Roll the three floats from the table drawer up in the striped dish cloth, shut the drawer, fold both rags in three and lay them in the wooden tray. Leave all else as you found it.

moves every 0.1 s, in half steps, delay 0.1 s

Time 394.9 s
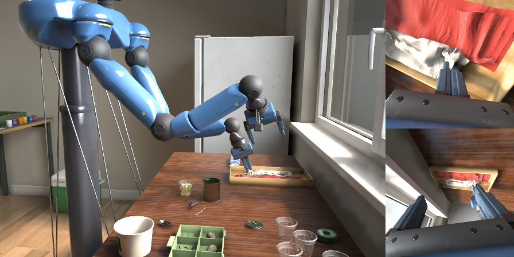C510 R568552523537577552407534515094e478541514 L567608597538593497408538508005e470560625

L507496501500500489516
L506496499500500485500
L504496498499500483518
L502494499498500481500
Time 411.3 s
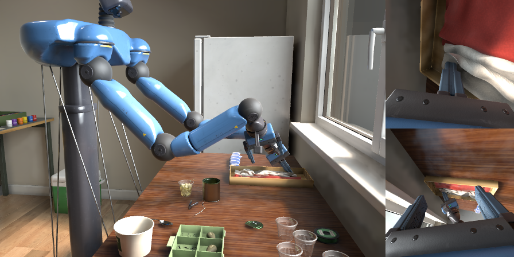C510 R568570523537577552407534515094e478559514 L613609594559580492421560510000e502552620

L511502495
L510502493
L508502494502500499500
L507504497
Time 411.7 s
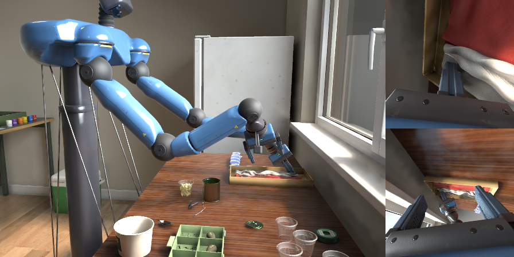C510 R568570523537577552407534515094e478559514 L616609593559580492421560510000e506547618

L505502498
hold
hold
hold
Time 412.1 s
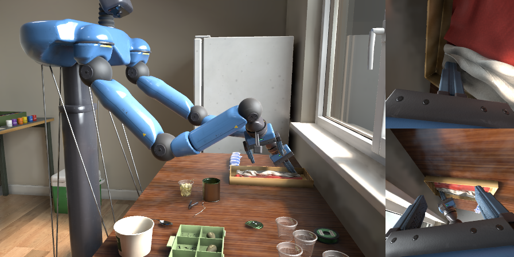C510 R568570523537577552407534515094e478559514 L617609592560580493421560511000e507545618

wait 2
L501500502
L501496502
L500490500
L500484500
L500480500
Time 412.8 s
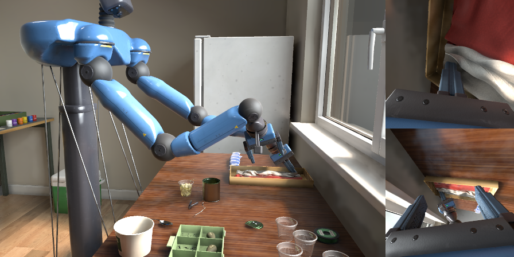C510 R568570523537577552407534515094e478559514 L617608592560580493421560511000e506546618

L500476500
L498474496
L499472492
L499478487
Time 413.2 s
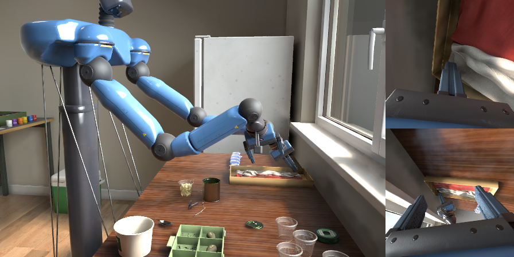C510 R568570523537577552407534515094e478559514 L617603592560580493421560511000e505547618

L499482483
L497488479
L497496477
L498500477
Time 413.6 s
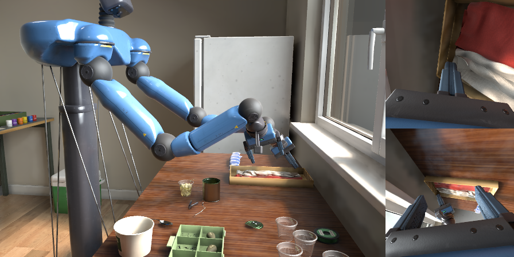C510 R568570523537577552407534515094e478559514 L616599588560580493421560511000e505547616

L499498474
L497498473
L497500473
L498504477
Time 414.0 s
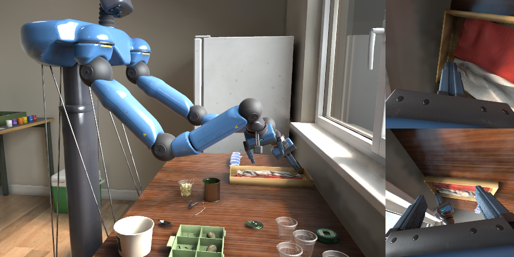C510 R568570523537577552407534515094e478559514 L616599583560580493421560511000e506544613

L499510478
L500516485
L499518494
L497518499
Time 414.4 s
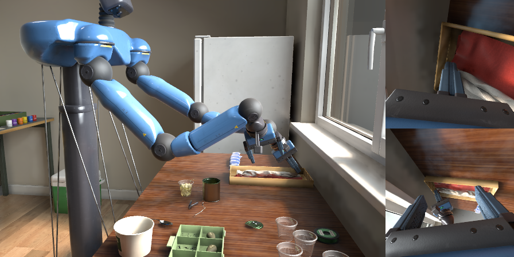C510 R568570523537577552407534515094e478559514 L616601578560580493421560511000e507540610

L500514500
L501510502
L501508502
L499506503
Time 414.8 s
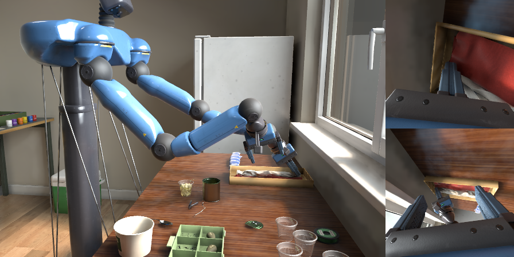C510 R568570523537577552407534515094e478559514 L616605578560580493421560511000e509538610

L500500504
L501500508
L502500510
L503500512
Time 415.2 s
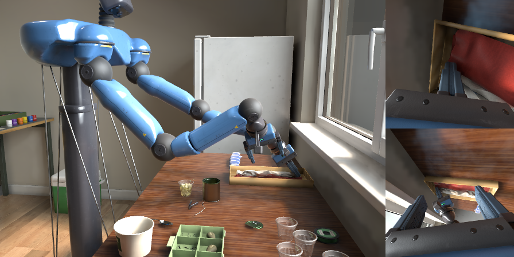C510 R568570523537577552407534515094e478559514 L616606579560580493421560511000e509538610

L501500513
L502500514
L502502514
L502502514
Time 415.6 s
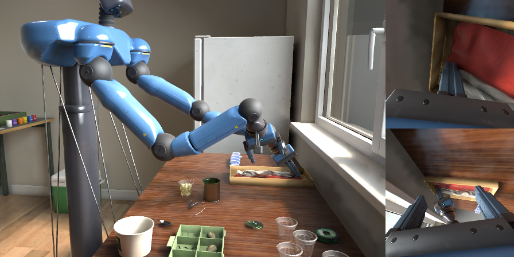C510 R568570523537577552407534515094e478559514 L617606582560580493421560511000e509539612

L503504516
L503504516
L503504516
L502504514
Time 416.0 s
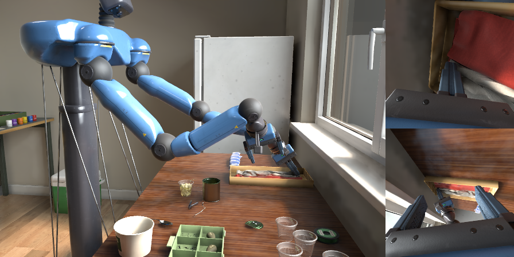C510 R568570523537577552407534515094e478559514 L617607585560580493421560511000e509539614

L502502514
L501502517
L501500517
L503498516
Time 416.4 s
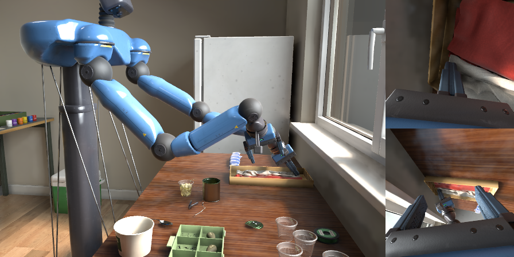C510 R568570523537577552407534515094e478559514 L618608588560580493421560511000e509541615

L503500516
L503498516
L502498514
L502498514
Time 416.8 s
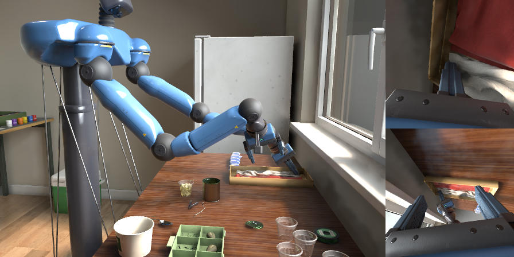C510 R568570523537577552407534515094e478559514 L619608593560580493421560511000e509542618

L502498514
L501498513
L502498510
L501498508
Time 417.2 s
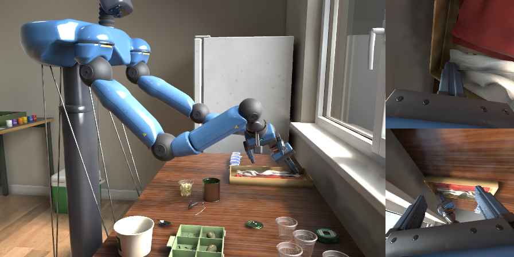C510 R568570523537577552407534515094e478559514 L619607595560580493421560511000e509543619

hold
L499498503
hold
hold
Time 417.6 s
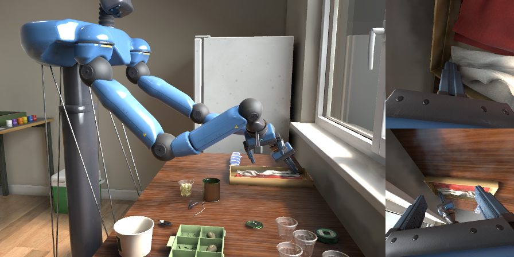C510 R568570523537577552407534515094e478559514 L619607596560580493421560511000e509543620

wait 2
L500496500
L500488500
L497482499
L497476499499500498508
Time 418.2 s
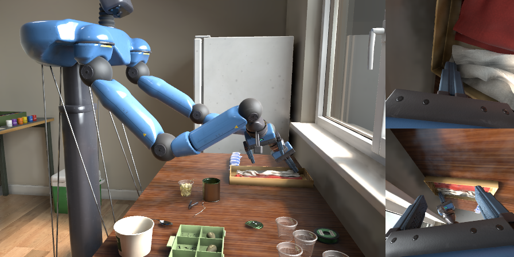C510 R568570523537577552407534515094e478559514 L619605596560580493421560511000e508544620

L497472499
L493468499498500501517
L486468498
L482470499498502501528
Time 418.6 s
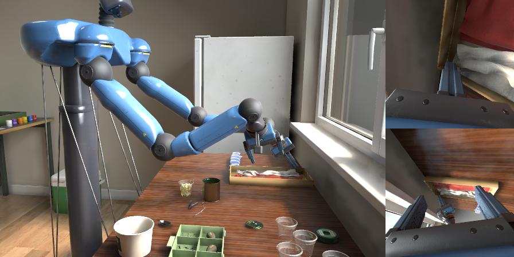C510 R568570523537577552407534515094e478559514 L618600596560580492421560510000e506547620

L478474499
L476474500497500499514
L476476500
L476478500498500501513
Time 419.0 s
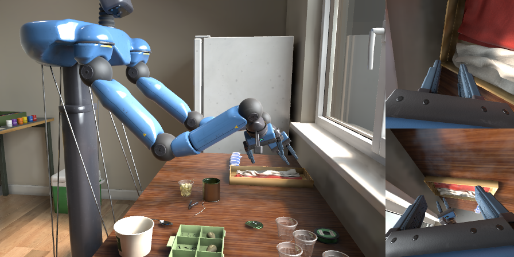C510 R568570523537577552407534515094e478559514 L614594596560580490421560510040e501553621

L475480498
L473482499501500502513
L471482500
L470484500499500503510
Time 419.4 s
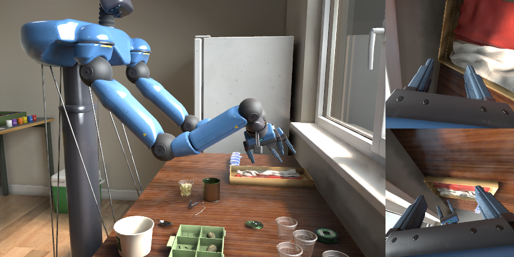C510 R568570523537577552407534515094e478559514 L608590596559580490421560510066e497558622

L471488500
L476490500501500502504
L482492499
L487496501
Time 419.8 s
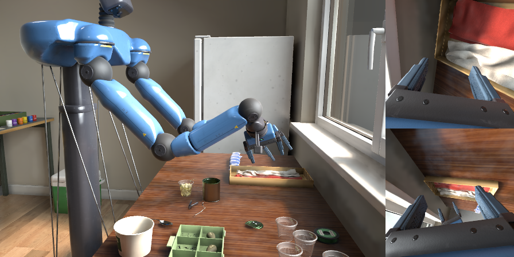C510 R568570523537577552407534515094e478559514 L602587596558581490420559510080e494561622

L494498501
hold
hold
R500496500 L500496500
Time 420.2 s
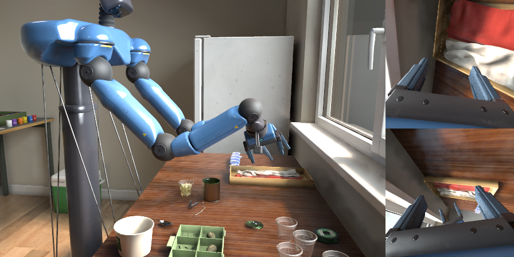C510 R568570523537577552407534515094e478559514 L600586596558581490420559510080e493562622

R500490500e499492498 L500488500e500490500
R500478500e497480499 L500478500e500478500
R497468499e497468499 L500466500e498468501
R497458499e499462498 L498458501e500462500
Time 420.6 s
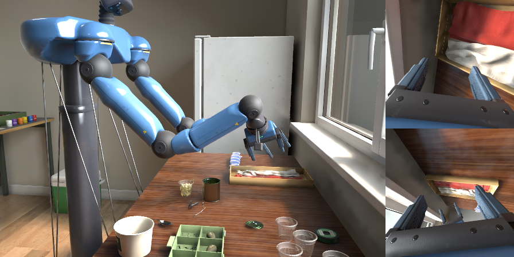C510 R568565523537577552407534515094e478555514 L600582596558581490420559510080e493558622

R498450501e502458499 L498450501e502460499
R500452500e502458499 L500452500e502460499
R500458500e500460500 L500458500e500460500
R500462500e498460501 L500462500e498460501
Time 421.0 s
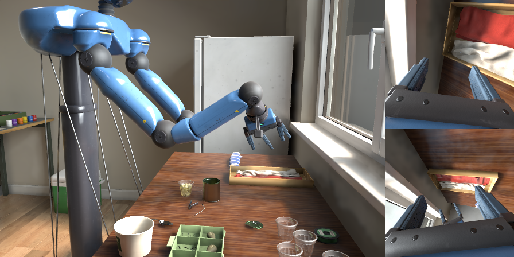C510 R568556523537577552407534515094e478548513 L600572596558581490420559510080e493551622

R500456500e500458500 L500458500e500458500
R500458500e500460500 L500458500e500460500
R500462500e498462501 L500462500e498462501
R500462500e498462501 L498462501e498462501
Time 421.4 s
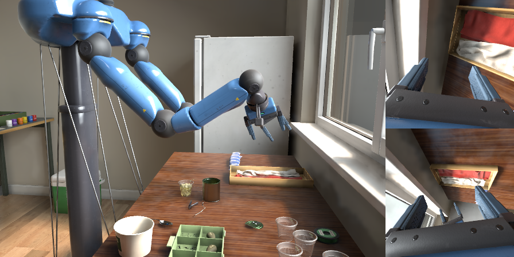C510 R568547523537577552407534515094e478539513 L600563596558581490420559510080e493542622

R500458500e500460500 L498458501e500460500
R498458501e500460500 L500456500e500460500
R498462501e498462501 L500460500e500460500
R500462500e498462501 L500462500e498460501
